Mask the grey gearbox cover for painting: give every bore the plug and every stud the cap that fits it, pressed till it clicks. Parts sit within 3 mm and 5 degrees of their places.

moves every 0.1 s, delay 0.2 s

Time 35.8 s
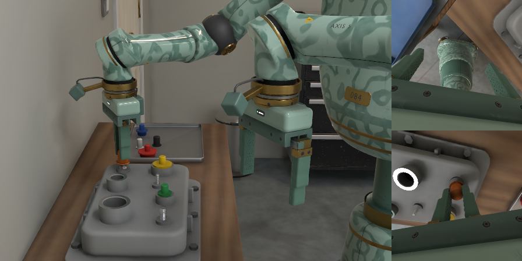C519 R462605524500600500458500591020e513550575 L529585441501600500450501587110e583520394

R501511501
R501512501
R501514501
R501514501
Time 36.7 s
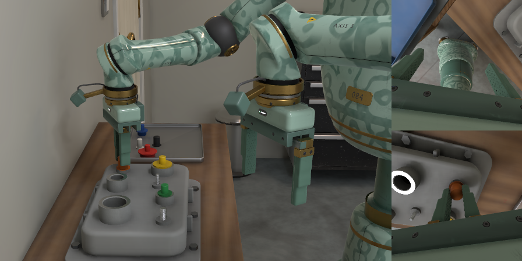C519 R462608524499600500458500591020e514551574 L530585441500600500451500587110e583520394

hold
hold
hold
hold
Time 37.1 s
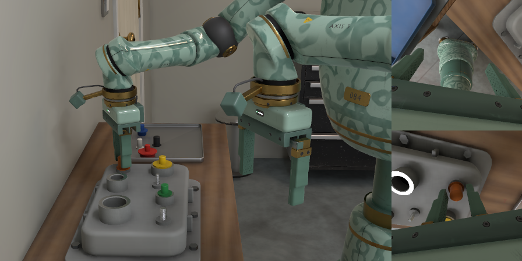C519 R462608524500600501458500591033e514551575 L529585441501600500451501587110e583520394

hold
R500492500
R501484502500500500495
R501479510
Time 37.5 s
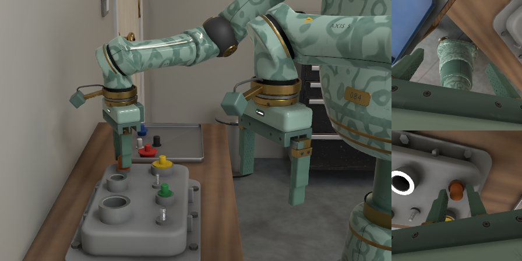C519 R462608524500600501458500591033e514551575 L529585441501600500450501587110e583520394

R500479520
R500484535
R501491547e510491536
R502497552e514491537
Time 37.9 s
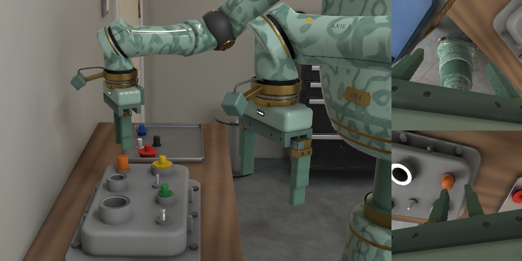C519 R462599530500600500458500591028e513548580 L529585441501600500451500587110e583520394

R502501552e515490535
R501504553
R501505553
R501507553
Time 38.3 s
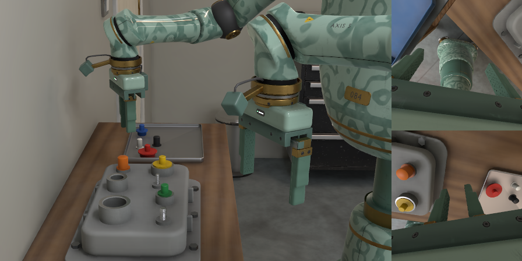C519 R462598552500600500458500591028e518544596 L529585441501600500451500587110e583520394

R501508552
R501509552e515491520
R502509553500501500500e515492518
R502509552e513493515
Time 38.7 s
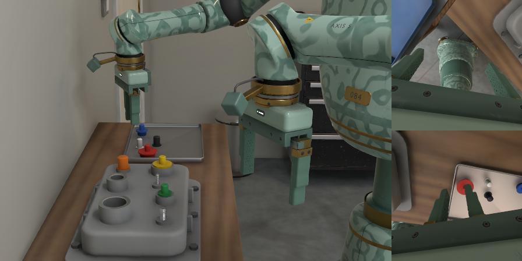C519 R462602575500600500458500591028e524538608 L529585441501600500450500587110e583520394

R501509552500500500500
R501510551
R502510550
R502509547
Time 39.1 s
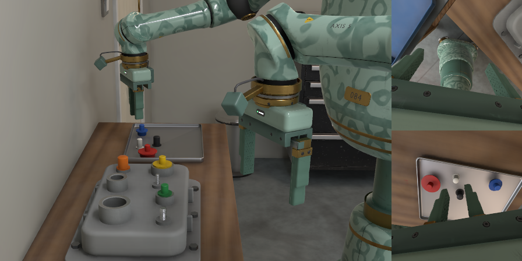C519 R462606598501600500458501591028e530535615 L529585441501600500450500587110e583520394

R501507542
R501505530
R501503518
R500501508
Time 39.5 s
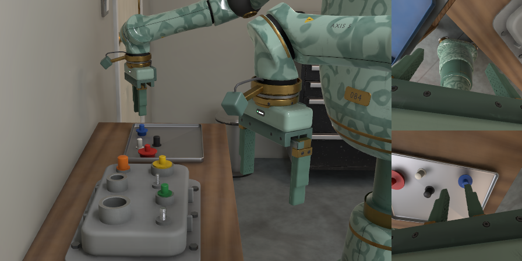C519 R462610617501600499458501591028e531533617 L529585441501600500451500587110e583520394

hold
hold
hold
hold
R501508500
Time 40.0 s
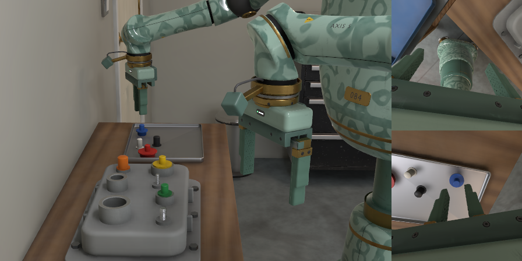C519 R462610620500600500458500591028e531533617 L529585441501600500450501587110e583520394

R501516500
R501523499
R501525499
R501520499
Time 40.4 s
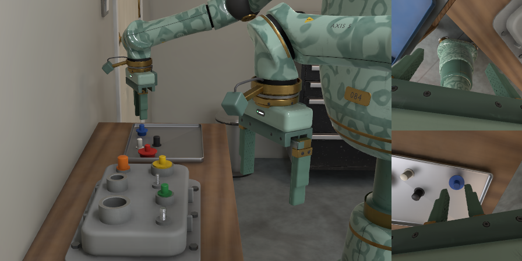C519 R462615620501600500458500591028e530535615 L529585441501600500451501587110e583520394

R500512500
R500506500
hold
hold
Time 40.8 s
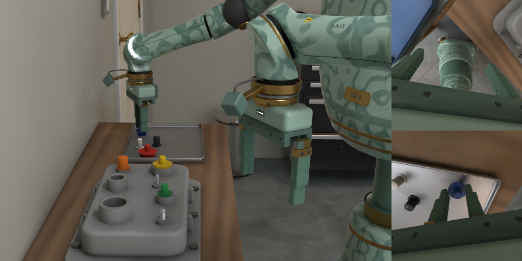C519 R462623620501600500458500591028e528540610 L529585441501600500451501587110e583520394

hold
R501499501500500500472
hold
hold
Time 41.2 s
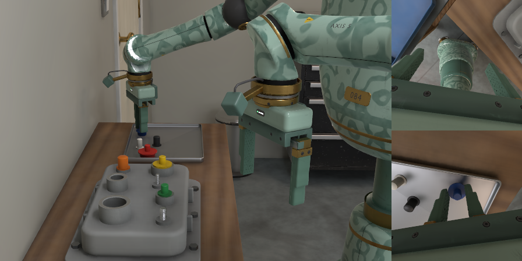C519 R462623620500600500458500591025e528540610 L529585441501600500451501587110e583520394

hold
R500499500
R500493500
R500485499
R500477491
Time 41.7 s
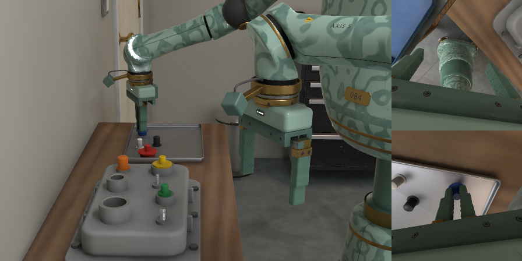C519 R462622620501600500459500591012e528540610 L529585441501600500450501587110e583520394

R500472481
R500472468
R500476457499500500500
R499480451
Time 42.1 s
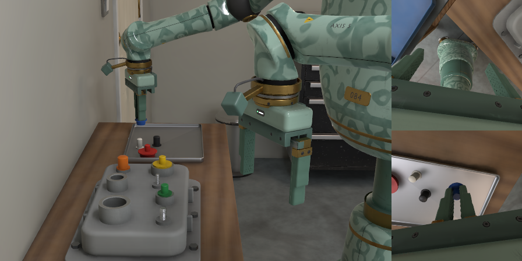C519 R462612615500600501458499591012e531536615 L529585441501600500451501587110e583520394

R499483450e494502495
R499485448e491506490
R499487447
R498488447
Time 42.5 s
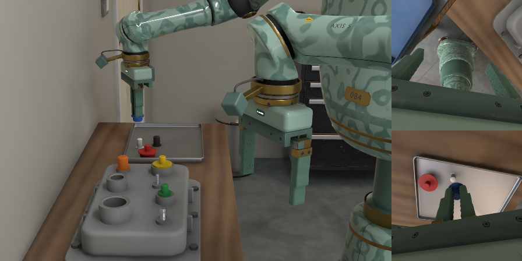C519 R462604594500600500458500591012e530534616 L529585441501600500451501587110e583520394

R499490447
R499491448
R499492447
R499492448
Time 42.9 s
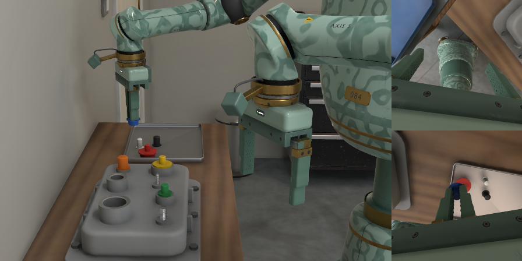C519 R462599571500600500459500591012e525537610 L529585441501600500451501587110e583520394

R499493448e485514468
R499494447
R499495447
R499496448
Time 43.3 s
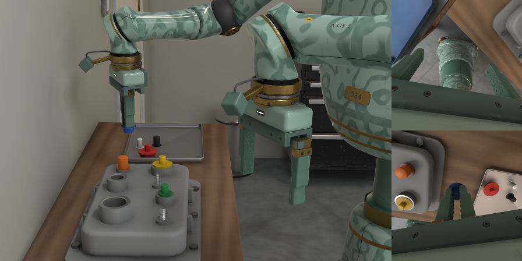C519 R462596548500600500459500591012e518542598 L529585441501600500451501587110e583520394

R500497448
R500497447
R499498448
R499500452
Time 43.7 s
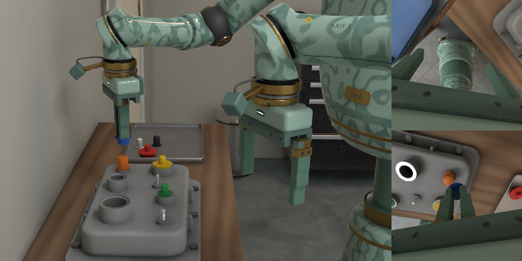C519 R462595526500600500459500591012e512546581 L529585441501600500451501587110e583520394

R500501457e496503461
R500501469500499501500
R500500481
R501500491
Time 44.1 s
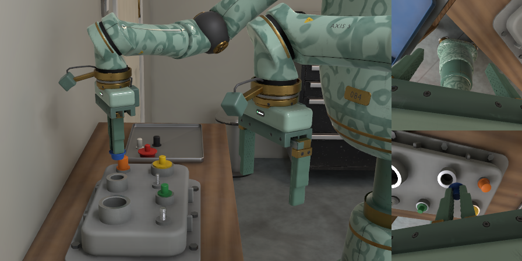C519 R462595506501600500459501591012e508546563 L529585441501600500451501587110e583520394

hold
hold
hold
R500506501
R500513501
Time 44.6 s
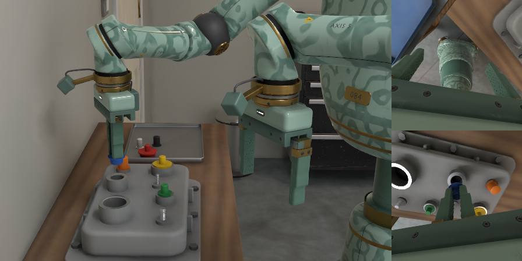C519 R462595502500600500458500591012e508547558 L529585441501600500451501587110e583520394

R500516500
R500516500
R500515500
R500513500
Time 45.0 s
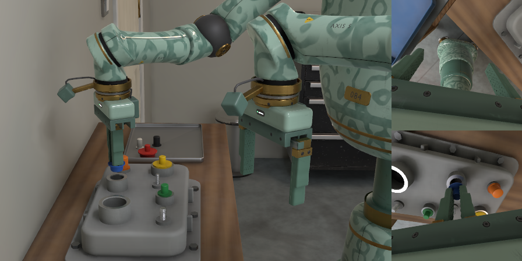C519 R462600502500600500458500591012e509548557 L529585441501600500450501587110e583520394

R501511501
R500511501
R500511501
R500514501
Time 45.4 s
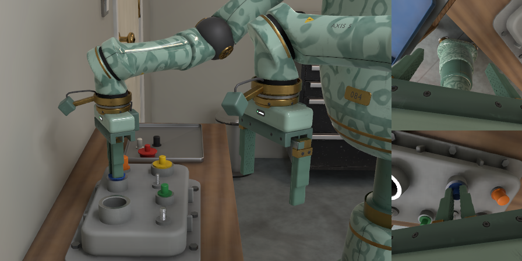C519 R462605502500600500458500591012e510549556 L529585441501600500451500587110e583520394

hold
hold
R500507501
R500502501500501500514
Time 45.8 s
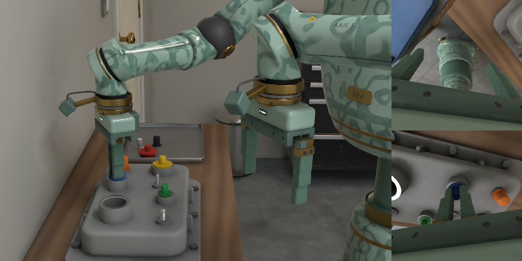C519 R462606502500600499458500591012e510548556 L530585441500600500451500587110e583520394

R500500501
hold
R501500500500500500500
hold
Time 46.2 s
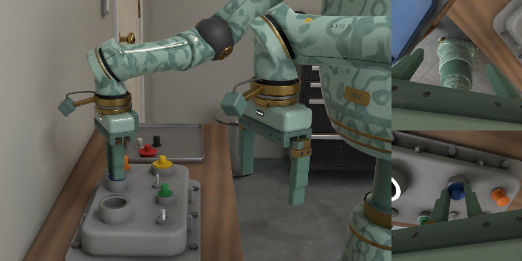C519 R462606502500600500458500591026e510549557 L529585441501600500451501587110e583520394

hold
R500492500
R501483502500500500503
R502478511500500500503
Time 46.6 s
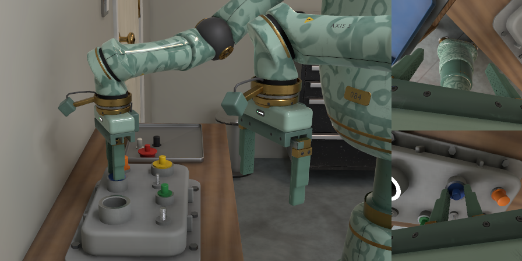C519 R462605502500600500458500591026e510549556 L529585441501600500451501587110e583520394

R503479523
R504486538
R506495550
R507502556
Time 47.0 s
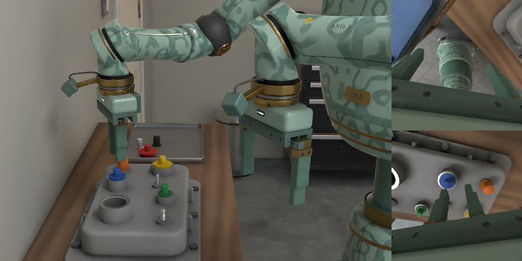C519 R462597509499600500458500591029e509548562 L529585441501600500451500587110e583520394

R507506556
R507510555e518497542
R507512555
R507513555
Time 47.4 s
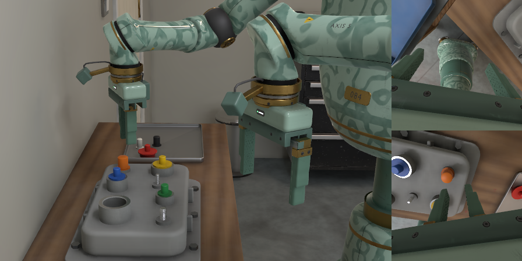C519 R465598532499600500458500591029e514547583 L529585441501600500451500587110e583520394

R507513554
R507514553
R507514553e519490529
R506513550e518491524
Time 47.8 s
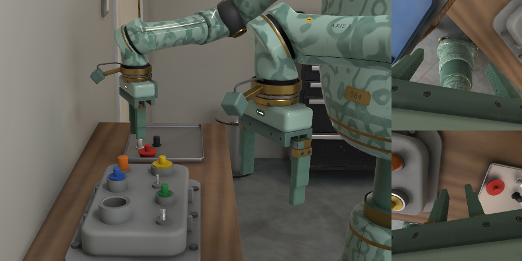C519 R467604556500600500458500591029e522543600 L529585441501600500451500587110e583520394

R506511545e515490520
R504507533
R503504520
R501502509
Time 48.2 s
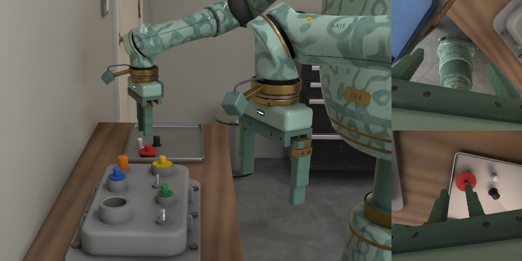C519 R469609576500600500458500591029e530539612 L529585441501600500451500587110e583520394

hold
hold
R501499500
hold
R501501500
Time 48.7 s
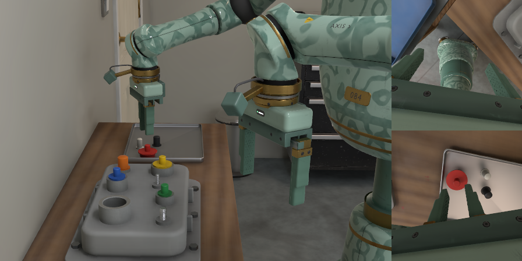C519 R470610580500600500458500591029e531537614 L529585441501600500450501587110e583520394

R500508500500501499500
R500516500
R501522499500500500500
R501525500
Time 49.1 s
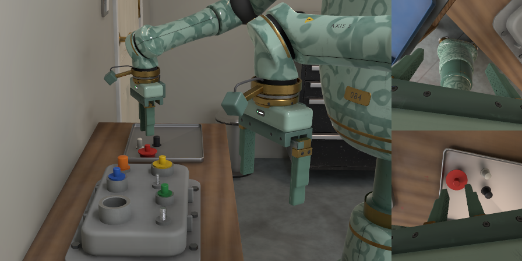C519 R470612580500600500459500591029e531538613 L529585441501600500451501587110e583520394

R501520500
R501512500
hold
hold
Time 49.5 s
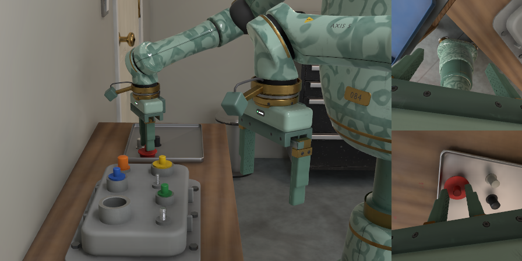C519 R470621580501600500459500591029e532543609 L529585441501600500451501587110e583520394

R500500500
hold
R500500500500500500471
hold
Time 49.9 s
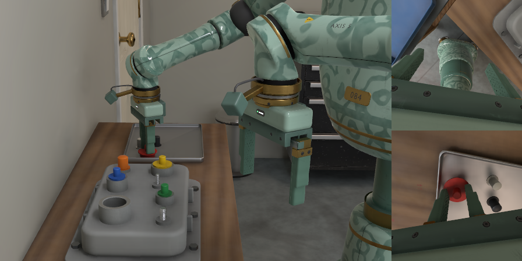C519 R470623580500600500459500591029e532544609 L529585441501600500451501587110e583520394

hold
hold
R501498500
R501491500
R500483498
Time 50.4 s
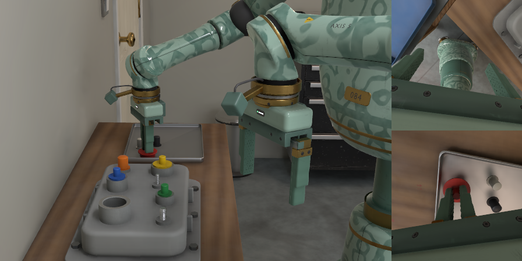C519 R470623580500600500459500591012e532544609 L529585441501600500450501587110e583520394

R499475490
R498469479
R498469466
R497472456e485504486
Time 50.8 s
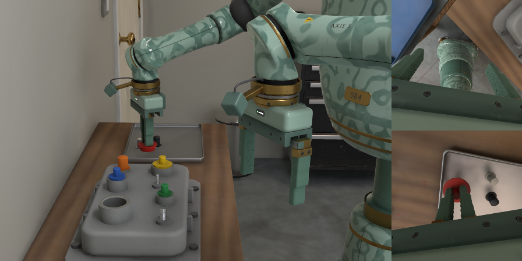C519 R470616578500600500459500591012e531541611 L529585441501600500451501587110e583520394

R497477451e483509478
R497480450e481509474
R497482449e481509471
R497484448
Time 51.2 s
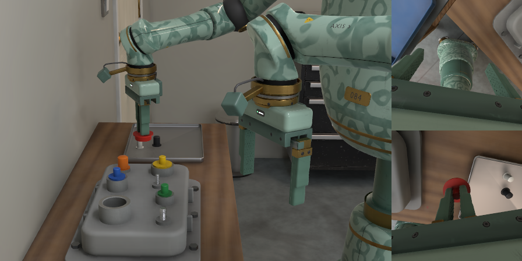C519 R469604561500600500459500591012e525542606 L529585441501600500450501587110e583520394

R497487448
R496488448
R497489447
R497490448
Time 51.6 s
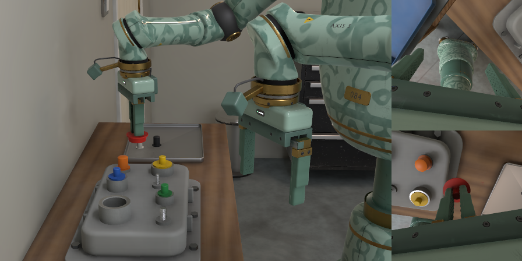C519 R468597539500600500459500591012e517545592 L529585441501600500451501587110e583520394

R497491447
R497493447e490502453
R497495447e492501450
R497496447
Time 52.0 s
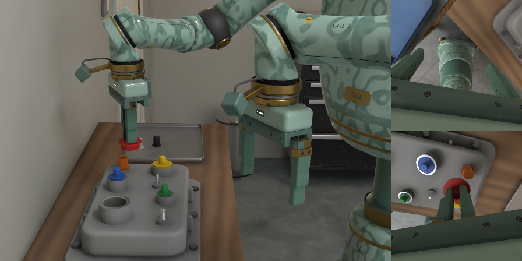C519 R467593516501600500459500591012e510546573 L529585441501600500451501587110e583520394

R497497446
R497499448
R498503452
R498505458
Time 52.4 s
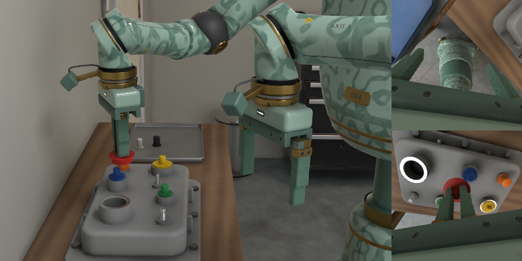C519 R466591492501600500459500591012e507545551 L529585441501600500450501587110e583520394

R498505469
R499504481
R500502492499500501500
hold
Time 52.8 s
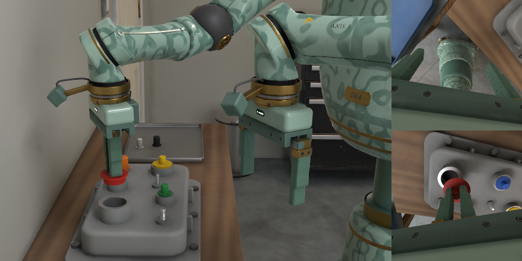C519 R465593474501600500459500591012e507539533 L529585441501600500451501587110e583520394

hold
hold
R501507501
R502513501500500501500
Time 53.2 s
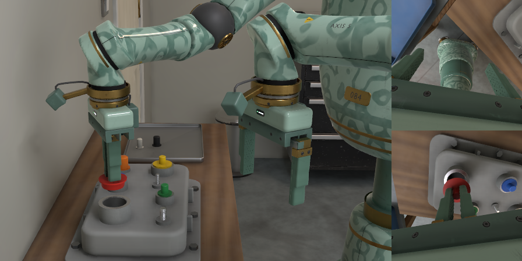C519 R465593472500600500459500591012e508538531 L529585441501600500451501587110e583520394

R501517501
R501517500
R501515500
R500512501
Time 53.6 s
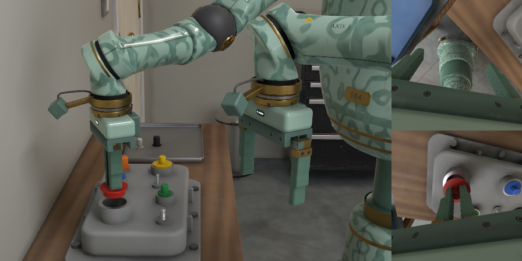C519 R465598472500600500459500591012e509539530 L529585441501600500450501587110e583520394

R500511501
R500511501
R500511501
R500513501
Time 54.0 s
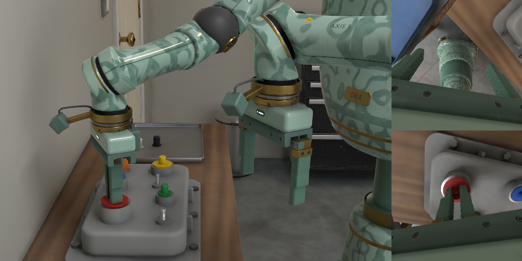C519 R465604472500600499459501591012e510540529 L529585441501600500450501587110e583520394

R500514501
hold
R501514502
hold
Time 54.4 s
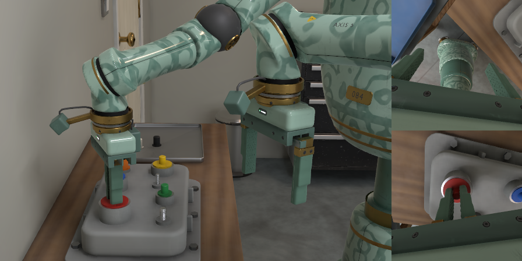C519 R465604472499600499459500591012e510539528 L530584442500600500451500587110e583520394

hold
R501508501
R501502501500500500514
R501501501
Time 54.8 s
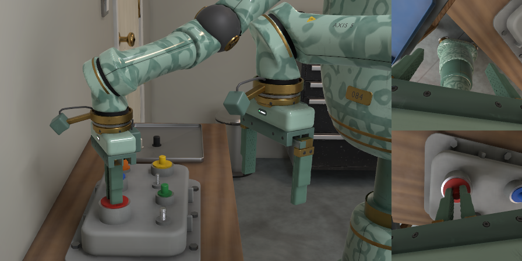C519 R465604472499600499459500591012e510539528 L530585442500600500451500587110e583520394

hold
hold
hold
hold
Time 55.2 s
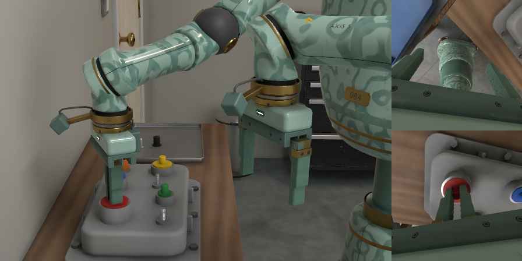C519 R465604472499600499459500591012e510540529 L529585441501600500450501587110e583520394

hold
hold
R501493500
R501485501500500499500
R500478511
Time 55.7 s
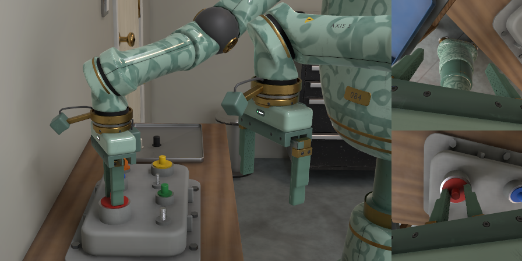C519 R465604472499600499459500591026e510540530 L529585441501600500451501587110e583520394

R500475522
R500480537
R501488549
R501495554
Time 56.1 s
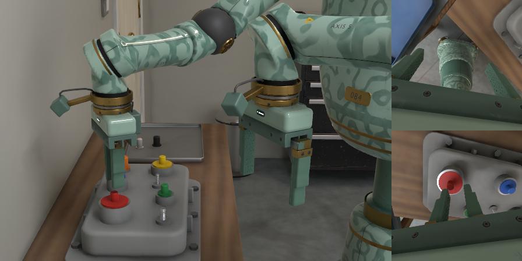C519 R465596477499600499459500591026e508542536 L529585441501600500450500587110e583520394

R500500555
R500503555
R501504556501500499500
R501506556
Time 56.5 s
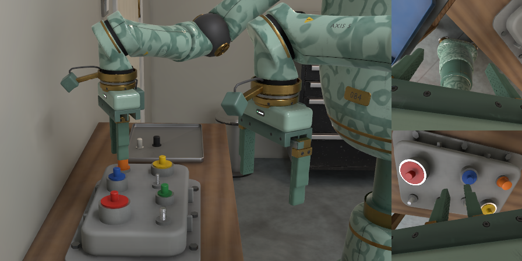C519 R465593498499600499459500591026e508547557 L529585441501600500451500587110e583520394

R500507555
R500508554
R501509554
R501509553
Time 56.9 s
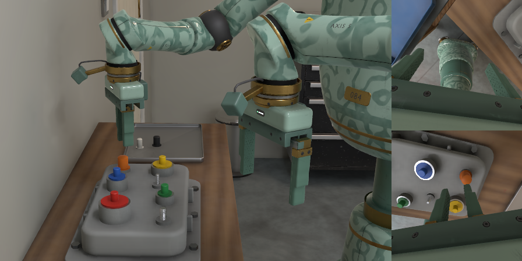C519 R464595522499600500459500591026e511547578 L529585441501600500451500587110e583520394

R500509553
R500510553e517492531
R501511554e518492529
R501511553
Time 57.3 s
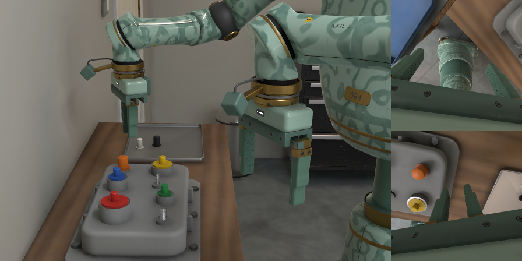C519 R464599545500600500458500591026e517544595 L529585441501600500451500587110e583520394

R501511553
R500511554
R500512553
R501511549
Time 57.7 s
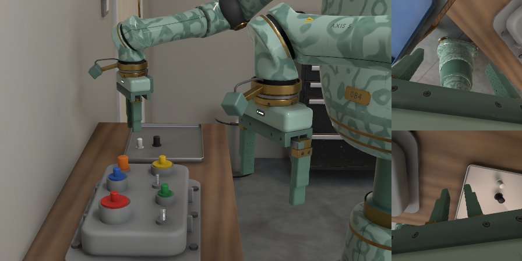C519 R464604568500600500458500591026e524539607 L529585441501600500451500587110e583520394

R501509542e508497509
R501507531
R501505519
R500501509
